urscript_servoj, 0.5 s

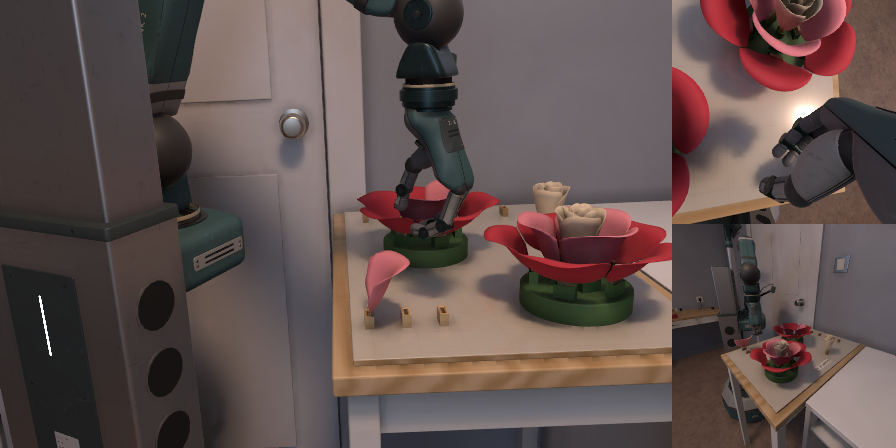R joints 89 12 111 57 17, 92 -395 126, 17 58 -80, -22 -77 -60, 24, tips 16 27 125, 21 67 125, 4 66 125. Torso joints 477. Base. Camera -610 -664 329, 85 46 -27, 46 -88 -5
servoj([1.5507, 0.2046, 1.9387, 1.0019, 0.3009])
rq_move(191)
set_thumb([0.016, 0.027, 0.125])
set_index([0.021, 0.067, 0.125])
set_middle([0.004, 0.066, 0.125])
set_torso([0.477])
set_base([0.000, 0.000, 0.0000])

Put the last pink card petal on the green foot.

servoj([1.6049, 0.3178, 1.8278, 0.9950, -0.4375])
set_middle([0.004, 0.067, 0.125])
